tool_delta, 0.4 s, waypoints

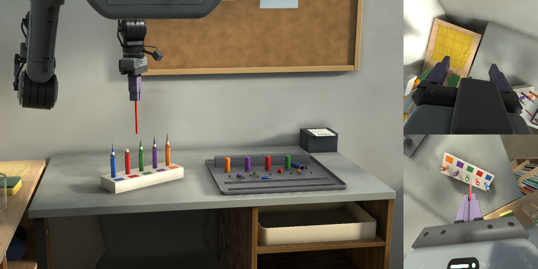R -209 296 1785, 0 100 0, -31 0 -95, 5. L -547 253 1868, -24 90 37, 94 13 30, 94. Base. Camera 579, 0 23 97, 100 0 0

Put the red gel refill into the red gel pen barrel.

R479517537500500506499 L500500500500500500500 B500500500
